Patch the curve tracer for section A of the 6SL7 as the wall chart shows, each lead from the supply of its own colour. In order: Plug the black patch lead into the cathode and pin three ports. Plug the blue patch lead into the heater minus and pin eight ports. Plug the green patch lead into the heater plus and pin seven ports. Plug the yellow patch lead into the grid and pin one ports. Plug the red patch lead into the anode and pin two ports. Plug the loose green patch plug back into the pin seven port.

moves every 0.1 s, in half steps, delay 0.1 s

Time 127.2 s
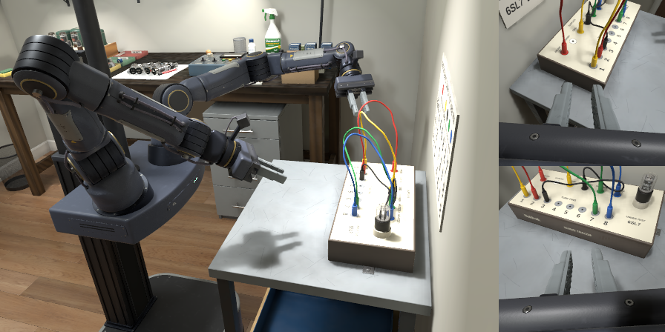C527 R509619470583555512514500401022e406537438 L574615550505555416400499493022e498594628

done
